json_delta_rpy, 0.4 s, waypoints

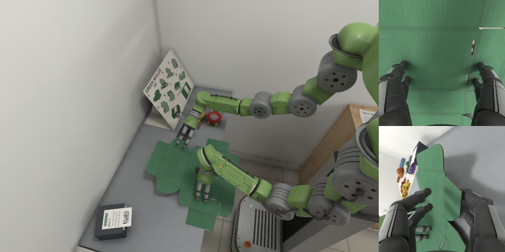R 625 -98 78, 26 81 -52, 35 -58 -73, 42, tips 18 -28 146, 18 30 147, -18 30 147, -18 -28 147. L 457 63 14, 0 0 -100, 2 100 0, 126, tips 19 76 146, 18 -75 146, -18 -75 146, -18 75 146. Base. Camera 402 540 1016, 17 -62 -77, -97 -25 -1

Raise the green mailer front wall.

{"right": {"position": {"x": -45.5, "y": 2.4, "z": 33.1}, "rotation": {"roll": -10.9, "pitch": -19.1, "yaw": 20.9}, "grip": 0.30, "thumb": {"thumb_x": 0.0, "thumb_y": -0.3, "thumb_z": 0.1}, "index": {"index_x": 0.0, "index_y": -4.1, "index_z": -0.4}, "middle": {"middle_x": 0.0, "middle_y": -3.0, "middle_z": -1.0}, "ring": {"ring_x": 0.0, "ring_y": -0.3, "ring_z": 0.1}}, "left": {"position": {"x": -2.3, "y": 0.5, "z": -12.0}, "rotation": {"roll": -0.1, "pitch": -0.1, "yaw": 0.4}, "grip": 0.95, "thumb": {"thumb_x": -2.3, "thumb_y": -3.8, "thumb_z": 1.9}, "index": {"index_x": 0.0, "index_y": 1.1, "index_z": 0.6}, "middle": {"middle_x": 0.0, "middle_y": 0.5, "middle_z": 0.2}, "ring": {"ring_x": 0.0, "ring_y": -1.6, "ring_z": 1.2}}, "base": {"forward": 0.2, "left": 0.1, "turn_left": 0.0}}
